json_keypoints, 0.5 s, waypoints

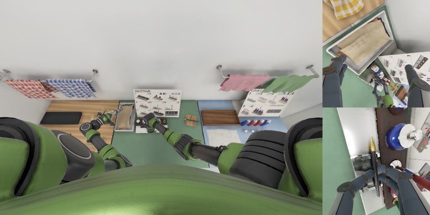R 395 91 34, 32 1 -95, 95 1 32, 5, tips 0 -12 145, 12 10 147, -12 10 147. L 435 370 187, 47 -32 -83, 64 -53 56, 126, tips 0 75 145, 12 -74 147, -12 -74 147. Base. Head 0 63. Camera 96 2 1019, 46 0 -89, 0 -100 0
{"right": {"points": [355.9, 90.6, 147.7, 382.9, 91.2, 30.1, 406.7, 91.4, 38.3], "thumb": [0.0, -12.2, 145.4], "index": [11.5, 10.1, 146.8], "middle": [-11.5, 10.0, 146.6]}, "left": {"points": [379.3, 407.5, 286.3, 481.7, 331.1, 228.1, 388.6, 408.2, 146.2], "thumb": [0.0, 75.4, 145.5], "index": [11.5, -74.3, 146.5], "middle": [-11.5, -74.2, 146.6]}, "base": [0.0, 0.0, 0.000], "head": [0.002, 1.093]}

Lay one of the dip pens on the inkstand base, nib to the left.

{"right": {"points": [355.7, 90.6, 145.8, 385.2, 91.3, 29.1, 404.1, 91.5, 35.5], "thumb": [0.0, -7.7, 143.7], "index": [11.5, 6.4, 145.3], "middle": [-11.5, 7.0, 145.5]}, "left": {"points": [379.3, 407.5, 286.4, 481.7, 331.1, 228.0, 388.5, 408.3, 146.2], "thumb": [0.0, 75.2, 145.0], "index": [11.5, -73.5, 146.4], "middle": [-11.5, -74.1, 146.7]}, "base": [-0.2, -0.1, 0.000]}
